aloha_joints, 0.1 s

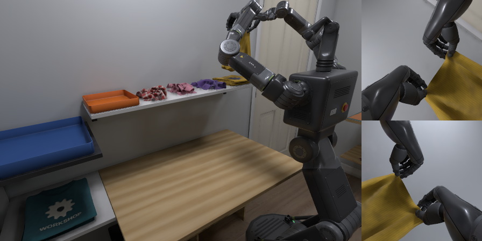R joints 134 28 -80 80 77 -67 23, 524 -77 1564, 65 0 -76, 65 50 57, 0, tips 18 38 124, 22 54 126, 4 52 127, -13 47 122, -28 48 109. L joints 123 21 -62 80 60 -80 28, 524 54 1564, 66 0 -75, -69 41 -60, 0, tips 15 -40 123, 22 -53 126, 4 -50 125, -13 -47 122, -27 -49 109. Torso joints 389. Base. Camera -482 1042 1493, 81 -47 -35, -52 -86 -5
[2.152, 0.373, -1.087, 1.392, 1.041, -1.401, 0.487, 0.00, 0.015, -0.040, 0.123, 0.022, -0.053, 0.126, 0.004, -0.050, 0.125, -0.013, -0.047, 0.122, -0.027, -0.049, 0.109, 2.341, 0.495, -1.398, 1.388, 1.342, -1.174, 0.399, 0.00, 0.018, 0.038, 0.124, 0.022, 0.054, 0.126, 0.004, 0.052, 0.127, -0.013, 0.047, 0.122, -0.028, 0.048, 0.109, 0.389, 0.000, 0.000, 0.000]

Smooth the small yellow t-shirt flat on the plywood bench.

[2.137, 0.360, -1.122, 1.327, 1.013, -1.311, 0.454, 0.00, 0.017, -0.054, 0.118, 0.020, -0.042, 0.121, 0.004, -0.045, 0.123, -0.013, -0.047, 0.122, -0.027, -0.048, 0.109, 2.303, 0.471, -1.406, 1.327, 1.298, -1.106, 0.360, 0.00, 0.017, 0.057, 0.117, 0.020, 0.042, 0.122, 0.005, 0.045, 0.123, -0.013, 0.048, 0.122, -0.028, 0.048, 0.109, 0.389, 0.000, 0.000, 0.000]
